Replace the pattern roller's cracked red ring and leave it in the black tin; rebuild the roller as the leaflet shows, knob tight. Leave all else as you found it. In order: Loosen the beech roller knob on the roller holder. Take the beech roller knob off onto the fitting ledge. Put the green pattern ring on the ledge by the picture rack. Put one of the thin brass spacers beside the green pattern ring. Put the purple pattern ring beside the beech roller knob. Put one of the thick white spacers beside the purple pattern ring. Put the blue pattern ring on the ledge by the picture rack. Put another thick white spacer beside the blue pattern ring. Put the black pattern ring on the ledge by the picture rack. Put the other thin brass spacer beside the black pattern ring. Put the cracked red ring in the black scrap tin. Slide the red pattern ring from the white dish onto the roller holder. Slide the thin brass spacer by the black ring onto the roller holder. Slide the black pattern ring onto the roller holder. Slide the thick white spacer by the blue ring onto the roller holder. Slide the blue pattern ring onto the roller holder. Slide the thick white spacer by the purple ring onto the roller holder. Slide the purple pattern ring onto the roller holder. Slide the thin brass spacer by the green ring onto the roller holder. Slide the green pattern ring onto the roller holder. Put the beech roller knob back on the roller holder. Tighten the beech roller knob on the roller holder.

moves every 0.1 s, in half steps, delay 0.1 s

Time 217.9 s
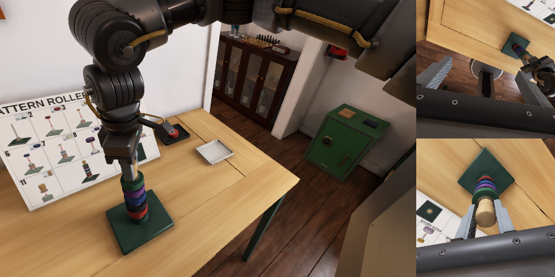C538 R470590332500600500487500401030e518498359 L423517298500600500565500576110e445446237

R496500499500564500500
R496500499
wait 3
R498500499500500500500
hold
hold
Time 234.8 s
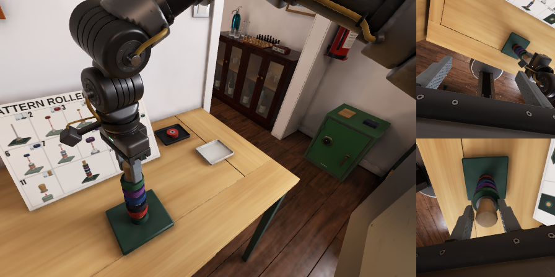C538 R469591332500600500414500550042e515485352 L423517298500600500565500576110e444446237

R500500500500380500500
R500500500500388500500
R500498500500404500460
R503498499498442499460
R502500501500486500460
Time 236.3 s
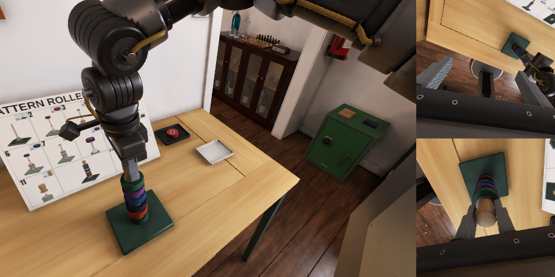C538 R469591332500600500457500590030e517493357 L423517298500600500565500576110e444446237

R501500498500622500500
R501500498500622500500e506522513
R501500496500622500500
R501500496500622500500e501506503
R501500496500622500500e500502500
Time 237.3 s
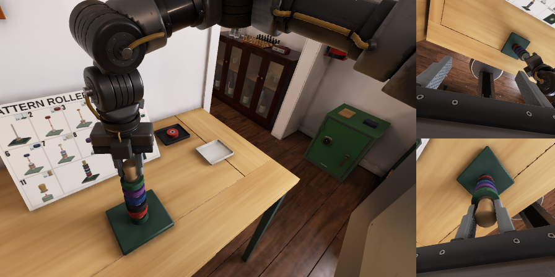C538 R470591332500600500600500492030e518498359 L423518298500600500565500576110e444446237

R499500496500620500500e497502497
R499500496500622500500e500498500
R499500496500622500500e499492497
R497500495500622500500
R497500495500622500500e497500497
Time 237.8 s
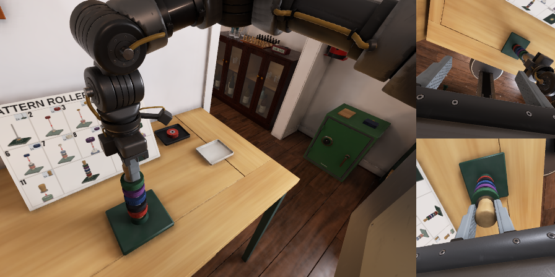C538 R470591332500600500553500415030e518498359 L423517298500600500565500576110e444446237

R497500497500620500500e497502497
R497500497500612500500
R497500497500598500500
R497500497500562500500
hold
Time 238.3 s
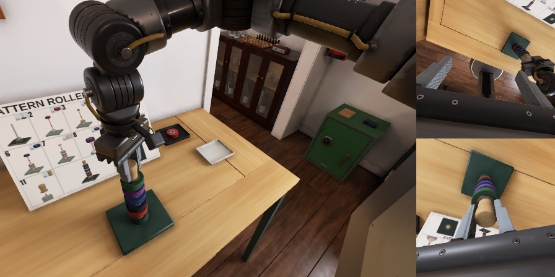C538 R470592332500600500460500409030e518501360 L423517298500600500565500576110e444446237

hold
hold
R498500499500496500512
R498500499500488500500e499490497
R498500499500460500500
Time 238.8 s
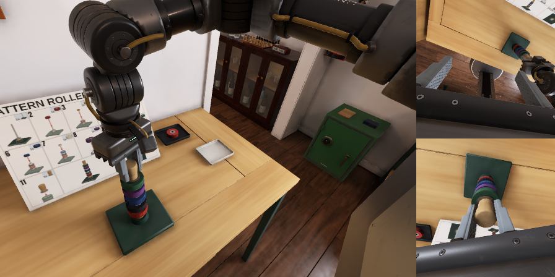C538 R470592332500600500452500412034e518501360 L423517298500600500565500576110e444446237

R498500499500432500500
R499500497500406500500
R500500500500388500500e497472490
R500500500500380500500
R502498501500378500500
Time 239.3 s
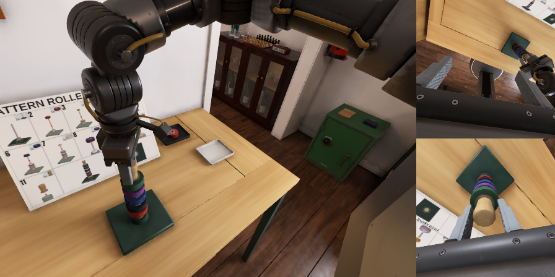C538 R469592331500600500519500402042e517497359 L423518298500600500565500576110e444446237

R501498498500378500500
R500500500500380500500e498470489
R500500500500378500500
R502500501500378500500
R503500499500380500500e495472484
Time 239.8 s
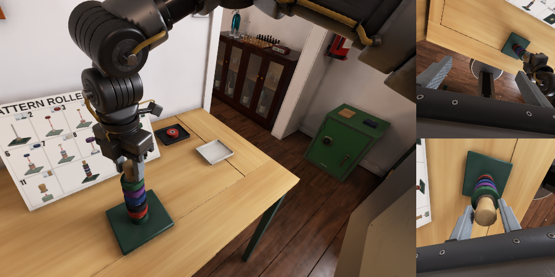C538 R469592331500600500594500467042e516490356 L423517298500600500565500576110e444446237

R500500500500378500500
R500498500500376500500e497484490
R500498500500378500500
R500500500498380499500e501502503
R500500500500378500500
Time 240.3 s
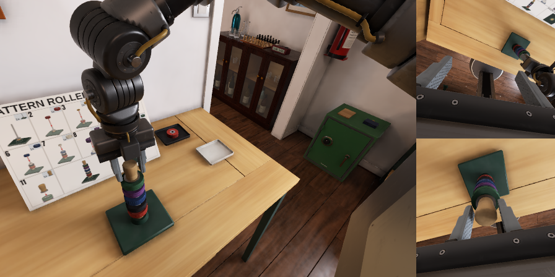C538 R470591331500600500576500565042e515485353 L423517298500600500565500576110e444446237

R500500500500378500500e503504505
R500498500500378500500
R500500500500378500500e501504503
R500500500500378500500e503504505
R500500500498378499500
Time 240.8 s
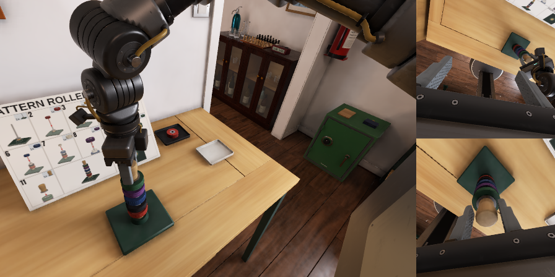C538 R469592331500600501483499599042e515485352 L423518298500600500565500576110e444446237

R500500500498380499500e501502503
R500500500500394500500
R502500501500414500460
R500498500500452500460
R501500498500488500460
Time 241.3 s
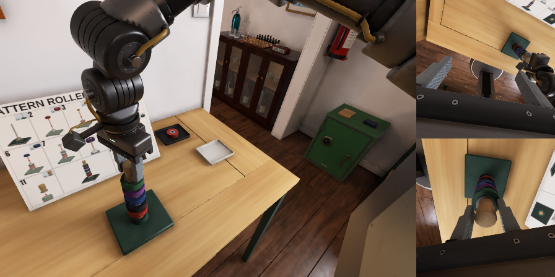C538 R470592332500600500413500549033e515485352 L423517298500600500565500576110e444446237

R501500498500526500500
R501500498500556500500
R501500498500586500500
R501500498500608500500
R501500498499620502500
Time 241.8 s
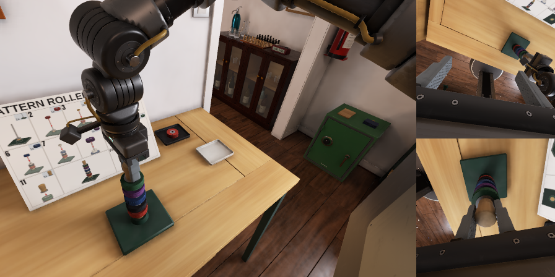C538 R470592332500600500439500579030e516487353 L423518298500600500565500576110e444446237

R501500498499624502500
R501500498500622500500
R501500498500622500500
R501500498500624500500
R501500498500622500500
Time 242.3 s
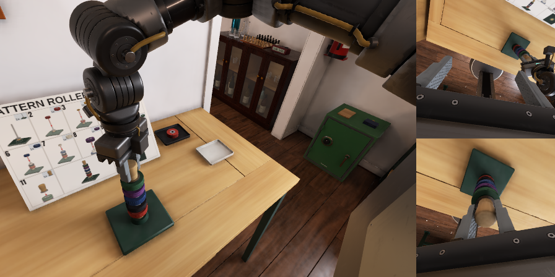C538 R469592332500600500547500588030e518496359 L423517298500600500565500576110e444446237

R501500496500622500500e502522507
R501500496500622500500e497504497
R501500496500622500500
R499500496500620500500e500500500
R499500496500622500500e497500497
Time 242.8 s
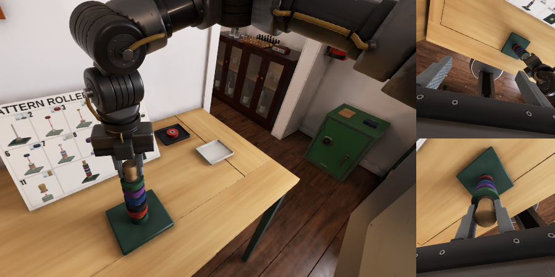C538 R470592332500600500599500515030e518498359 L423518298500600500565500576110e444446237

R499500496500620500500
R499500496500604500500e500498500
R499500496500582500500
R499500496500568500500e500498500
R499500496500564500500
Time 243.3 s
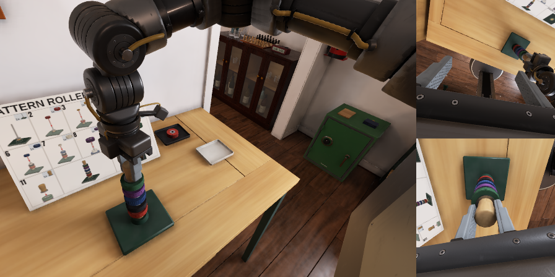C538 R470592332500600501576500435030e518498359 L423517298500600500565500576110e444446237

R499500496498562499500e499494497
R499500497498564499500
R501500498500564500500e500500500
R501500498500564500500
R501500498500562500500e499496497
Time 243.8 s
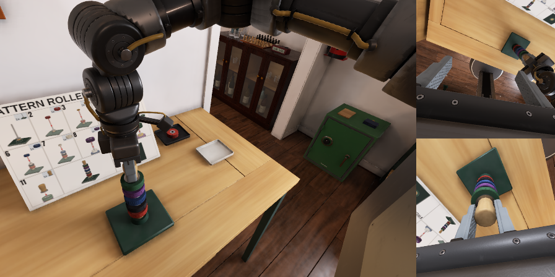C538 R469592332500600500527500404030e518499359 L423517298500600500565500576110e444446237

R501500498500564500500e497490495
R501500498500564500500
R501500496500560500500
R501500496500540500500
hold
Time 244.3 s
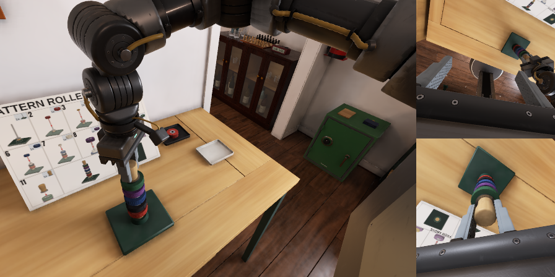C538 R469592332500600500483500401031e518499359 L423518298500600500565500576110e444446237

R501500496500506500500
hold
hold
R501500498500500500500
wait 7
R501500498500500500510
R501500498500500500508
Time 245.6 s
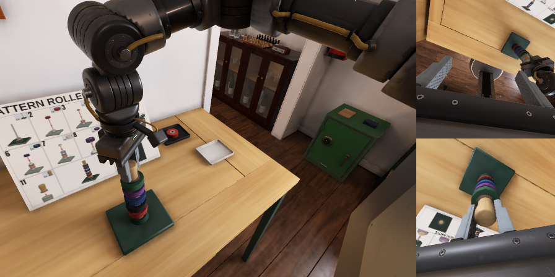C538 R469592332500600500479500402030e518499359 L423517298500600500565500576110e444446237

hold
hold
R499496502500500500532
R500486500
R501472498500502500500
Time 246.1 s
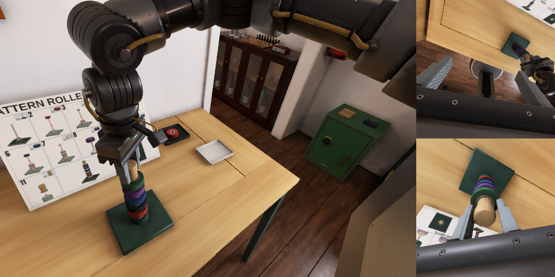C538 R469591332500600500479500402048e518499359 L423517298500600500565500576110e444446237

R503450497e507458498
R509434492e512434496
R520432479e515430494
R536442462
R551452443
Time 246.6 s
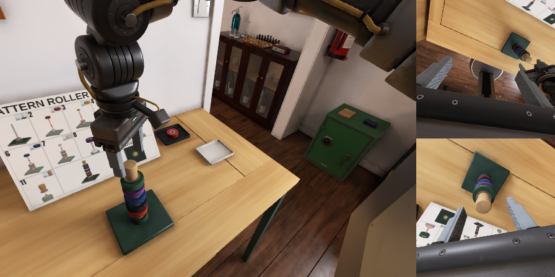C538 R472578329500600500479500402070e520488359 L423517298500600500565500576110e444446237

R562460435
R563466433e508466494
R557470439e506452483
R541478455e504458482
R527486471
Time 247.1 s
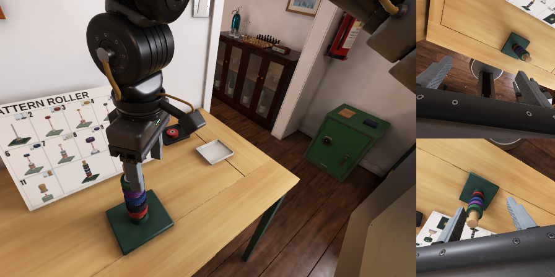C538 R486569314500600501479501402070e522479357 L423517298500600500565500576110e444446237

R513494487
hold
hold
hold
R501500498
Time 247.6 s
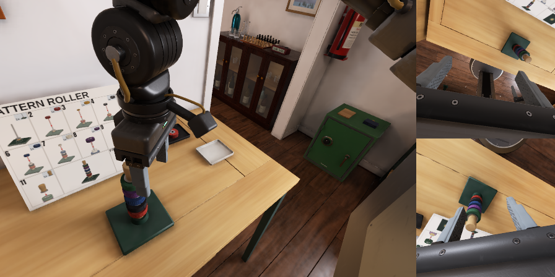C538 R488568311500600500479500402070e523476356 L423517298500600500565500576110e444446237

hold
hold
hold
hold
hold
hold
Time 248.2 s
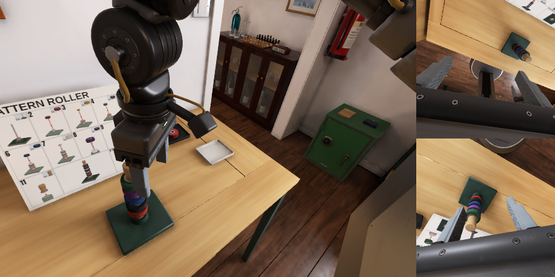C538 R488568311500600500479500402070e523476356 L423517298500600500565500576110e444446237

hold
hold
hold
hold
hold
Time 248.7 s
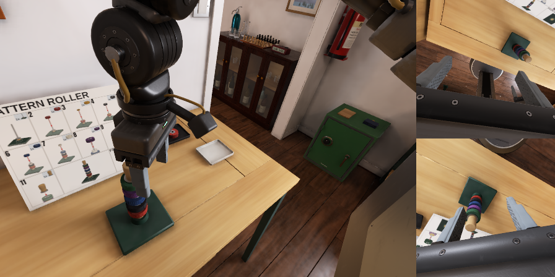C538 R488568311500600500479500402070e523476356 L423517298500600500565500576110e444446237

hold
hold
hold
hold
hold
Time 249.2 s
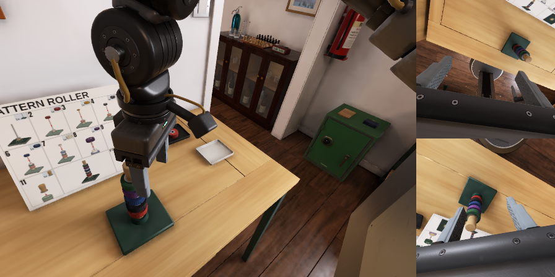C538 R488568311500600500479500402070e523476356 L423517298500600500565500576110e444446237

done
